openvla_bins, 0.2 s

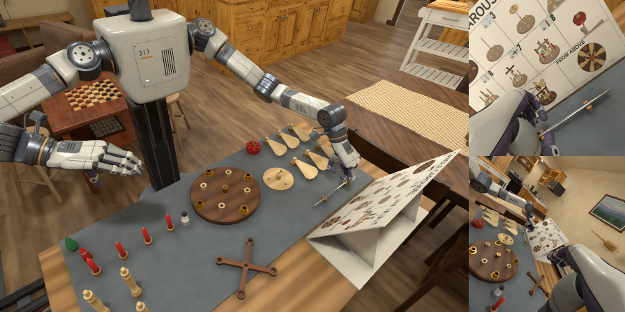R -277 43 619, 39 63 68, 91 -39 -15, 96, tips 15 -12 123, 21 106 124, 4 106 125, -13 107 122, -28 104 102. L 367 73 926, -3 73 68, -61 -55 57, 10, tips 17 -27 106, 18 -62 107, 6 -44 74, -10 -40 66, -21 -39 59. Base. Camera 746, 2 -74 -68

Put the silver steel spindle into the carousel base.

128 128 128 128 128 128 255 128 128 128 128 128 128 128 128 128 128 128 128 128 128 128 133 139 126 128 128 128 9 128 125 127 128 129 127 128 128 126 128 128 128 128 129 127 128 128 128
